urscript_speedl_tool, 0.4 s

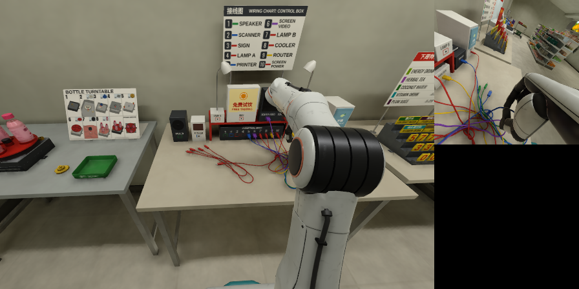R 369 467 628, 3 99 13, 98 0 -19, 0, tips 25 57 155, 27 73 157, 10 64 89, -14 61 79, -31 60 72. Base. Head -3 37. Camera 622, 0 60 80, 100 0 0

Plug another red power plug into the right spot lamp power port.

speedl(in_tool([0.002, 0.003, -0.011, 0.00, 0.00, 0.00]), a=5)
rq_move(255)
set_thumb([0.000, 0.000, 0.000])
set_index([0.000, 0.000, 0.000])
set_middle([0.000, 0.000, 0.000])
set_ring([0.000, 0.000, 0.000])
set_little([0.000, 0.000, 0.000])
set_base([0.000, 0.000, 0.000])
set_head([0.00, 0.00])
